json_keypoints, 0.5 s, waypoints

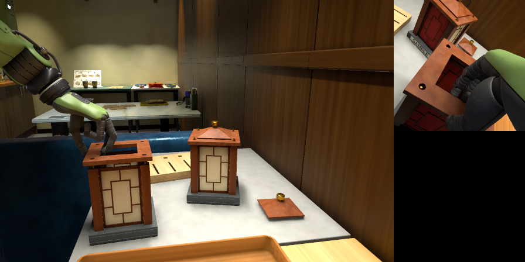R 342 -388 205, 3 0 -100, 99 -11 3, 26, tips 16 25 124, 25 66 126, 6 66 125, -10 43 56. Base. Camera 365 -1045 402, 32 92 -25, 94 -33 0
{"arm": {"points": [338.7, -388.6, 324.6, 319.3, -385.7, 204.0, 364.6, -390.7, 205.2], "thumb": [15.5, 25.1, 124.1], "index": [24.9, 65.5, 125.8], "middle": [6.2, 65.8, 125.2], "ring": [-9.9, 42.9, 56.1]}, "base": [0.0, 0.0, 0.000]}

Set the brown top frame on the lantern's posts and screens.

{"arm": {"points": [338.7, -388.5, 311.7, 326.6, -386.5, 191.3, 357.2, -389.9, 192.1], "thumb": [17.2, 46.3, 118.1], "index": [23.0, 54.0, 122.5], "middle": [6.2, 55.2, 121.3], "ring": [-9.9, 42.1, 56.6]}}
